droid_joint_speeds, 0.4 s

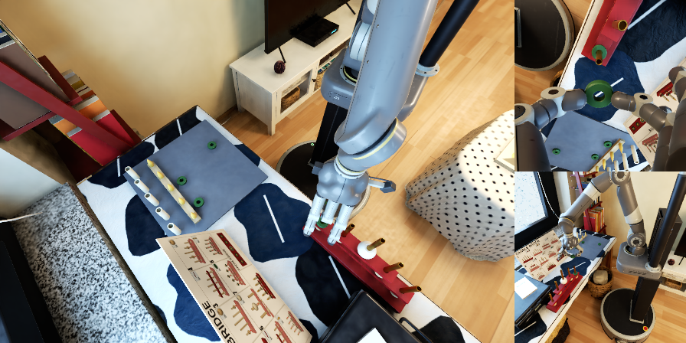R joints 0 17 15 119 -21 53 -8, 500 102 247, 0 -1 -100, 98 22 0, 29, tips 0 -29 158, 30 95 176, 0 23 160, -30 95 176. Torso joints 786. Base. Camera 792 99 831, -39 -30 -87, -55 83 -4

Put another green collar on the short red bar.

[-0.27, 0.13, 0.12, -0.27, -0.13, 0.20, 0.35, 0.91, 0.000, 0.000, 0.000, 0.000, 0.000, 0.000, 0.000, 0.000, 0.000, 0.000, 0.000, 0.000, 0.000, 0.000, 0.000, 0.000]
